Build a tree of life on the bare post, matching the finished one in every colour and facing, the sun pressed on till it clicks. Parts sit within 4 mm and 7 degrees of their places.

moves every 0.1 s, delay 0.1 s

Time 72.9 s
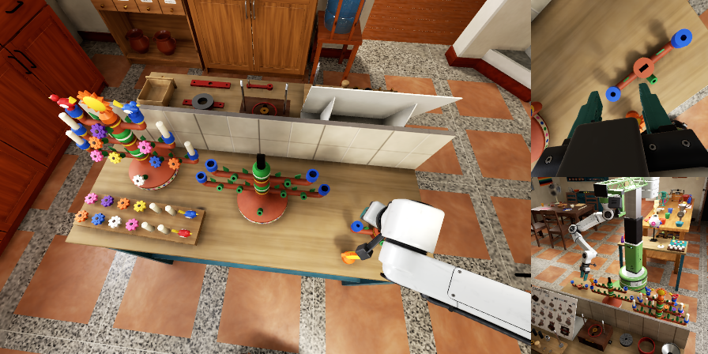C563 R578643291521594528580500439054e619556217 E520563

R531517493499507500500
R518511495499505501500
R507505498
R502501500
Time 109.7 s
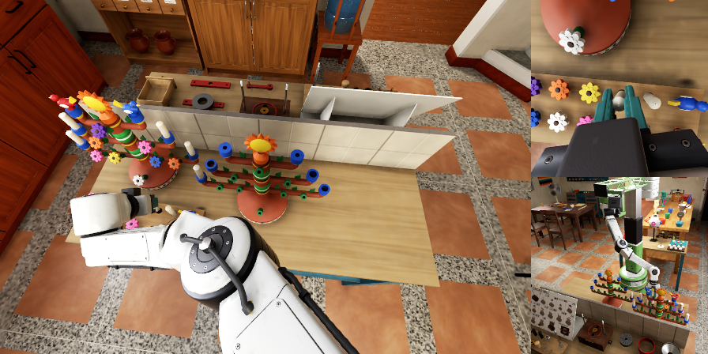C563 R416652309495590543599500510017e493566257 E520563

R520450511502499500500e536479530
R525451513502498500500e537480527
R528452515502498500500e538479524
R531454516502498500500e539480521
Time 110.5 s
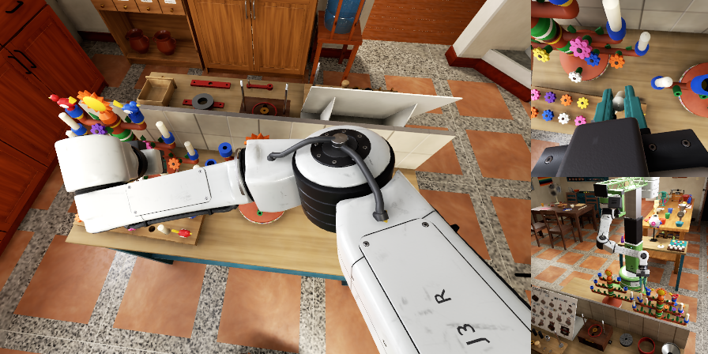C563 R437614320492587548599500516017e525549278 E520563

R541465517501498500500
R542467517501498500500
R543468516501498500500
R545470515500498500500e544481499
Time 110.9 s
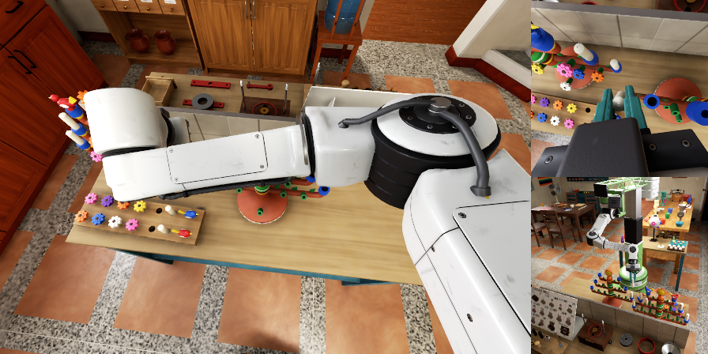C563 R454599327490586550598500519017e543541280 E520563

R547472515500498499500e543479497
R548474514500498499500e543481494
R548476513499498500500e542485491
R550479512499498500500e543485488
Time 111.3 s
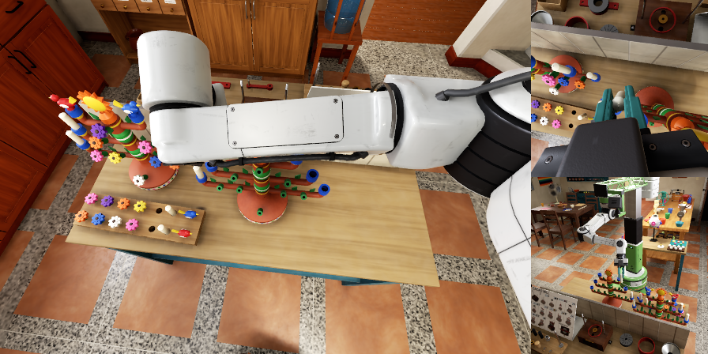C563 R473587333489586550598500522017e561534279 E520563

R551481510499498500500e543486485
R553483507499497499500e543488482
R554486505498497499500e540488481
R555490502497498499500e541489477
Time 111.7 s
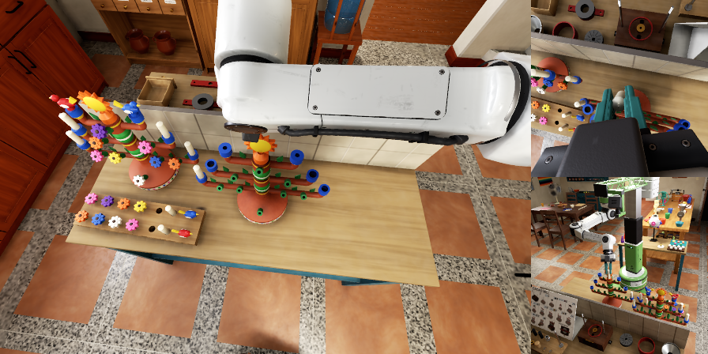C563 R494579337488587548597500525017e579528273 E520563

R555493499497497500500e538491476
R555499494497497499500e539495472
R554505489497497499500e537498470
R550513482497497499500e535505467
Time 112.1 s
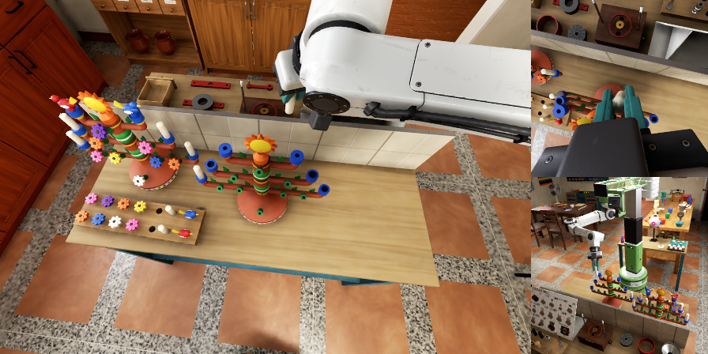C563 R517576337486589544596500529017e596524263 E520563

R545519477497497499500e532509466
R537531474498497499500e528515467
R529538473498496499500
R520543474
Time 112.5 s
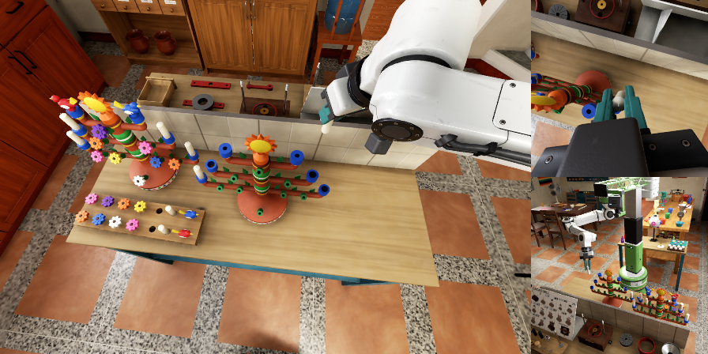C563 R536585328486590540594500534017e610528249 E520563

R513547476499497500500
R508552480e506533479
R505553484500498500500e502532482
R502553489501498500500e497533486
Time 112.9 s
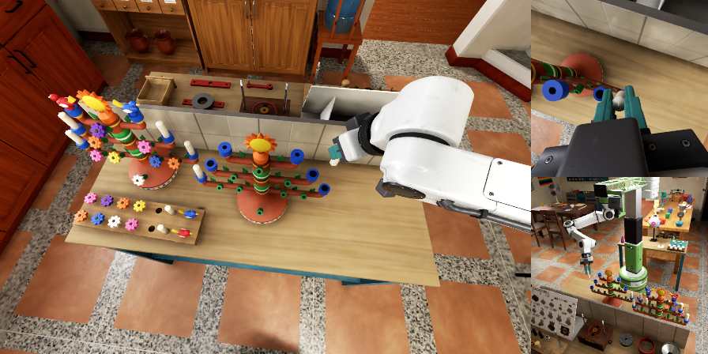C563 R543604319484591538593500538017e615540238 E520563

R501550493e494533489
R500539496e494525493
R500526498
R500513499
